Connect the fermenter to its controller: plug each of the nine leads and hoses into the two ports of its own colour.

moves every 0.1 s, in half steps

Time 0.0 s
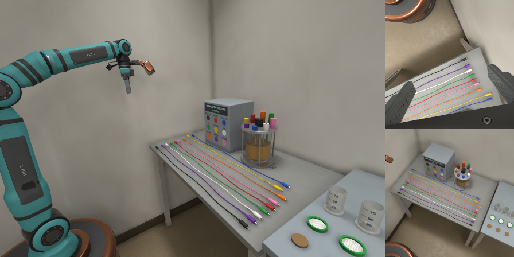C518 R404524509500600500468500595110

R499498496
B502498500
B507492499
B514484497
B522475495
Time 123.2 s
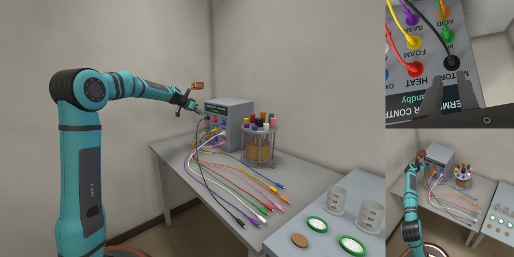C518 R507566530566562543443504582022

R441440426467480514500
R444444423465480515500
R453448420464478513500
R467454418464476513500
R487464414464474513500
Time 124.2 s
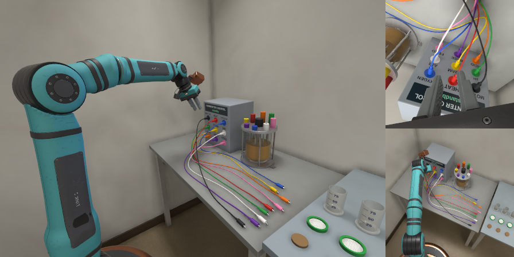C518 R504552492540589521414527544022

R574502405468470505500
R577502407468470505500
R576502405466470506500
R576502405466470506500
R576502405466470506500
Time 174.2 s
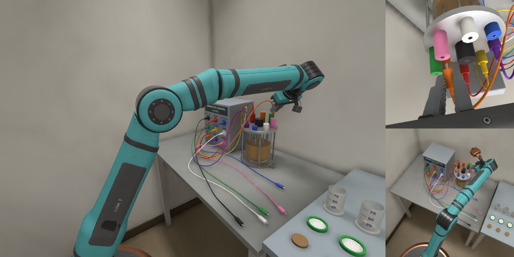C518 R594551463483567573403503474012

R495462616534508515500
R485468611529506512500
R481476599521506508500
R485498569514504506500
R488514543
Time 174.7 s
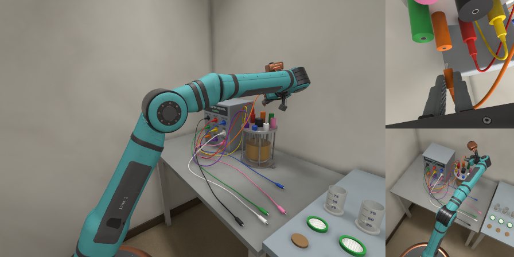C518 R591547485481551584402500479012

R494516516504502501500
R497508505
R498498499
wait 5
R499496496
hold
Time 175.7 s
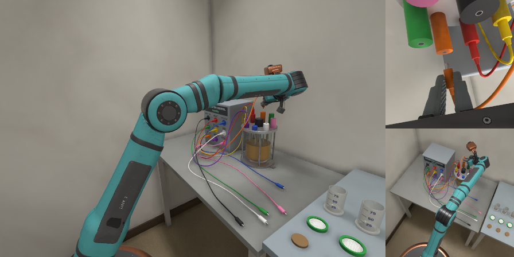C518 R591549486482550585402500479012

hold
hold
R497504497
R499510496
R499516496
R499514496
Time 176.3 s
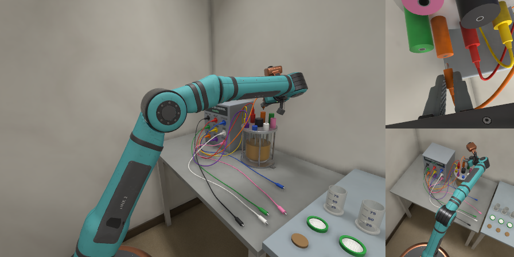C518 R591551486482550585402500479012

R498514499
R498512499
R498514499500502500500
R499516496498506501500
R499518498498514499500
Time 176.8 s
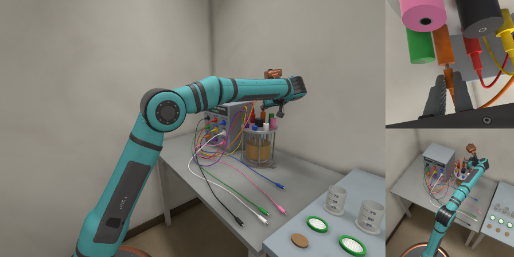C518 R591554486483550585402500481012

R499520498494522500500
R499524498494528500500
R499524498492528502500
R499524498492518502500
R499524498492508502500
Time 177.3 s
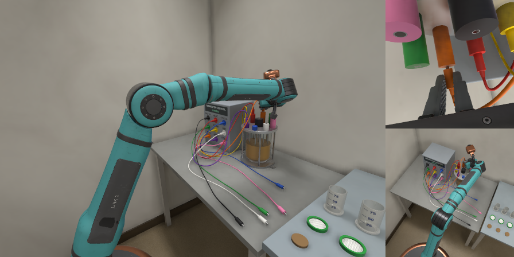C518 R591555486499550587400501499012

hold
hold
hold
R499524498492488502500
R500524500490476503500
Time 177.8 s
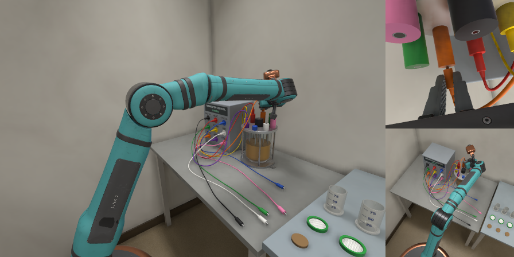C518 R591555486497549587400501496012

R500524500490468503500
R500524500492470500500
R500524500494490500500
R500524500494512500500
R498522501492528500500
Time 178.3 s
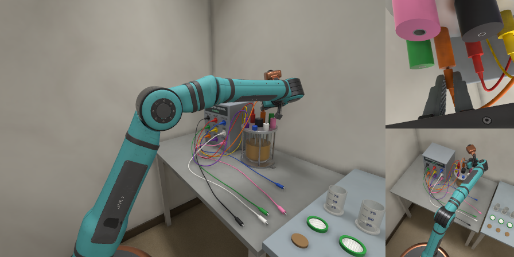C518 R591555486487549586401500485012

R498522501492528500500
R498520501492510500500
R498518501494488502500
R500518500494472502500
R500518500494468502500
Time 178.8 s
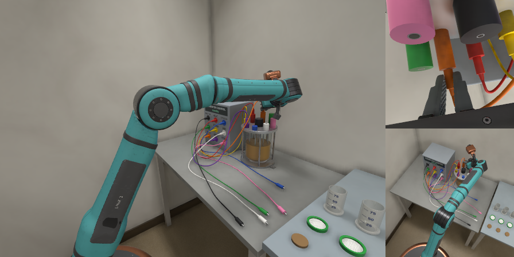C518 R591556486488550586401500486012

R500516500494478500500
hold
hold
R498514501496498499500
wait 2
R498516501
R498516501496500499500
